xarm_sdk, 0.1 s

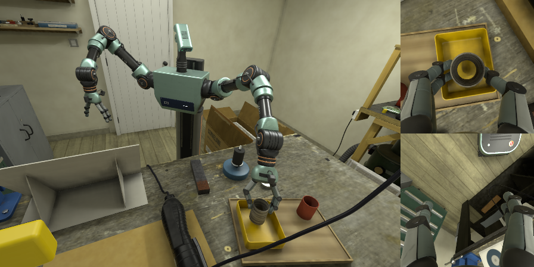R 411 -361 146, 0 0 -100, 0 100 0, 126, tips 0 -75 146, 12 74 147, -12 74 147. L 663 551 95, 49 8 -87, 15 -99 0, 47, tips 0 33 145, 12 -31 146, -12 -31 146. Base. Camera 1131 443 636, -82 -23 -52, -30 95 6
right.set_servo_cartesian([411.2, -361.0, 145.9, 180.0, -0.1, -180.0])
right.set_gripper_position(850)
right.move_thumb(0.0, -74.9, 145.6)
right.move_index(11.5, 73.6, 146.7)
right.move_middle(-11.5, 73.6, 146.7)
left.set_servo_cartesian([663.0, 550.8, 95.3, -179.8, -29.9, 8.6])
left.set_gripper_position(320)
left.move_thumb(0.0, 33.5, 145.1)
left.move_index(11.5, -31.4, 146.5)
left.move_middle(-11.5, -30.8, 146.3)
base.move(0.0, 0.0, 0.0)

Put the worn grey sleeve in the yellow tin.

right.set_servo_cartesian([410.9, -360.9, 146.0, 180.0, -0.1, -180.0])
left.set_servo_cartesian([662.9, 550.0, 80.9, -179.9, -30.0, 8.6])
left.set_gripper_position(220)
left.move_thumb(0.0, 14.7, 140.2)
left.move_index(11.5, -15.0, 142.6)
left.move_middle(-11.5, -16.3, 142.4)
